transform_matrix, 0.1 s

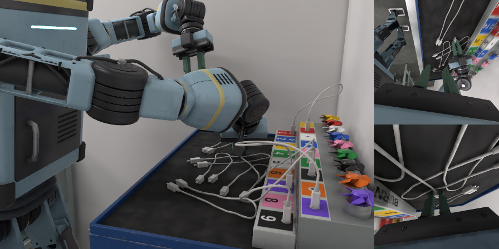R 502 185 16, -12 64 -76, -98 -19 0, 11. L 364 248 205, 18 -48 -86, 94 -16 29, 30. Base. Camera 575 -730 310, -22 94 -24, 97 23 0
right matrix: 0.144 -0.982 -0.123 0.502 -0.749 -0.189 0.635 0.185 -0.647 0.001 -0.762 0.016; gripper: 0.011
left matrix: 0.276 0.944 0.178 0.364 0.864 -0.162 -0.477 0.248 -0.422 0.286 -0.860 0.205; gripper: 0.030
base: 0.000 0.000 0.000

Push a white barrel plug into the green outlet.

right matrix: 0.144 -0.982 -0.122 0.501 -0.754 -0.189 0.629 0.186 -0.641 0.001 -0.767 0.013; gripper: 0.000
left matrix: 0.276 0.944 0.179 0.364 0.863 -0.162 -0.478 0.248 -0.422 0.287 -0.860 0.205
